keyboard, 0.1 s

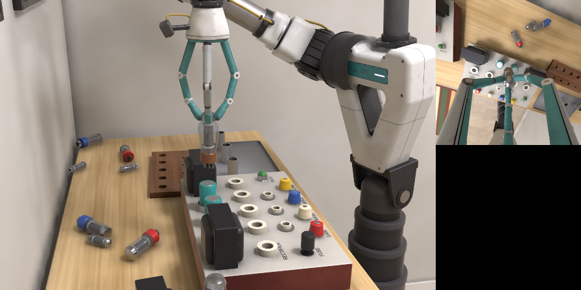R -20 287 953, -1 100 1, 1 -1 100, 21, tips 0 -14 198, 16 9 199, -16 9 199. Base. Camera 570, 0 34 94, 100 1 0

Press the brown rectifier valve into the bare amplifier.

> d14 f2 s19 x14
